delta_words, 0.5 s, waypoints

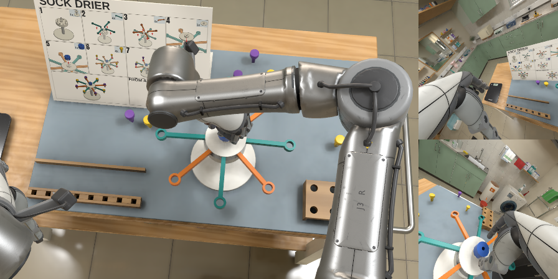R 43 931 375, 0 100 -1, 94 0 -34, 30, tips 13 19 134, 16 83 136, 7 47 80, -11 44 71. L -282 682 157, 0 100 0, 64 0 -77, 104, tips 9 10 133, 25 -112 135, 6 -113 135, -11 -113 131. Base. Camera 1165, 0 94 35, 100 -1 0

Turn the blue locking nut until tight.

R right 1 down 24 away 1 tipaway 0 close 1t500500500i500500500m500500500r500500500 L away 1 B500500500
